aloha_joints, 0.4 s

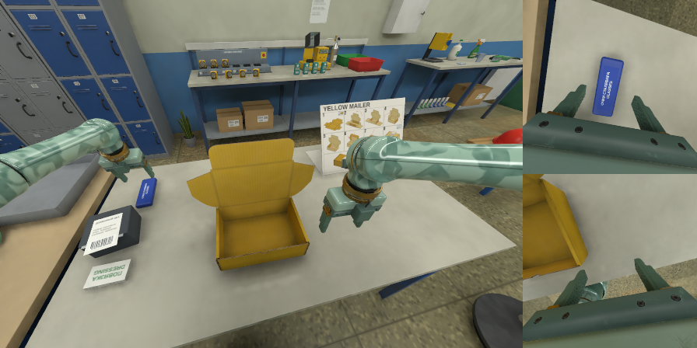R joints 108 43 -105 117 121 -96 88, 431 -172 927, -3 -1 -100, 25 -97 0, 85. L joints 85 56 -81 60 104 -86 50, 602 511 876, 20 8 -98, 35 -94 -1, 82. Torso joints 283. Base. Head 5 43. Camera 171 8 1324, 73 7 -68, 9 -100 0
[1.482, 0.973, -1.406, 1.042, 1.811, -1.503, 0.879, 0.75, 1.879, 0.749, -1.827, 2.043, 2.119, -1.673, 1.531, 0.77, 0.283, 0.000, 0.000, 0.000, 0.092, 0.742]

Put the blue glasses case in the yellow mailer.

[1.345, 0.925, -1.399, 0.960, 1.738, -1.321, 0.823, 0.67, 1.879, 0.750, -1.827, 2.043, 2.118, -1.673, 1.531, 0.77, 0.283, 0.000, 0.000, -0.001, 0.092, 0.742]
